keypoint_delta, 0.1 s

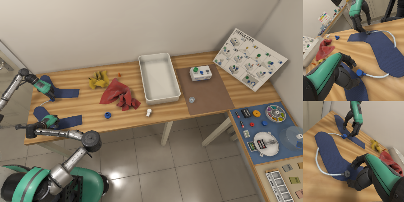R -635 1080 400, -1 100 1, 12 -1 99, 39, tips 14 20 124, 24 74 125, 7 74 125, -10 40 66, -22 39 60. L -727 1082 620, -1 100 -1, -89 -1 46, 39, tips 15 -20 124, 24 -74 126, 6 -74 125, -10 -40 66, -22 -39 59. Base. Camera 1997, 1 88 48, 100 -1 0

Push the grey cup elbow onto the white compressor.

R499503504502500501501501492t500499500i500500500m500500500r500500500l500500500 L500503496497501504505501501t500501499i500500499m500500500r500500499 B500500500
